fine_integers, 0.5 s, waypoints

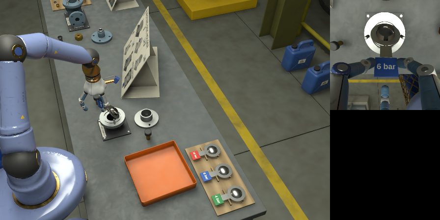R 347 315 167, 0 0 -100, -49 -87 1, 59, tips 0 -27 146, 24 19 148, -47 27 146. Base. Camera 284 -742 1222, 22 65 -73, 95 -32 0
34653,31544,16746,30342,-7960,-27,5884,0,-2728,14551,2376,1861,14801,-4741,2747,14618,0,0,0

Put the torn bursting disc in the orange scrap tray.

38711,30838,21952,30436,-7577,-19,4421,0,-1079,13847,483,-442,13640,-4787,2754,14624,-6,5,3
